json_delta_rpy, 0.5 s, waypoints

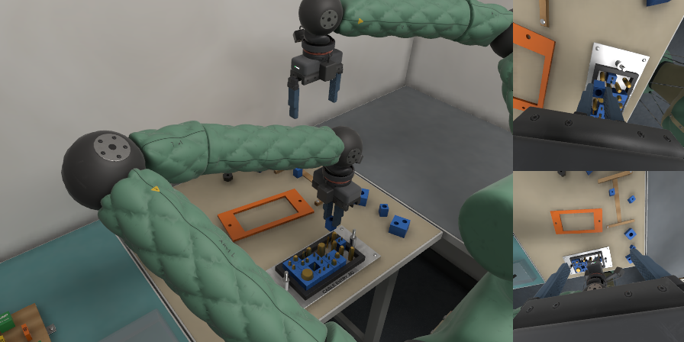R 632 -110 1142, 0 0 -100, 0 -100 0, 110. L 505 -74 901, 0 0 -100, -100 0 0, 20. Camera -22 534 1653, 64 -47 -61, -60 -80 -1

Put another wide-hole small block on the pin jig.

{"right": {"position": {"x": 0.5, "y": 1.1, "z": 0.1}, "rotation": {"roll": -0.1, "pitch": -0.1, "yaw": 0.0}}, "left": {"position": {"x": -8.5, "y": -9.2, "z": -5.4}, "rotation": {"roll": -0.2, "pitch": 0.1, "yaw": 0.0}, "grip": 0.00}}
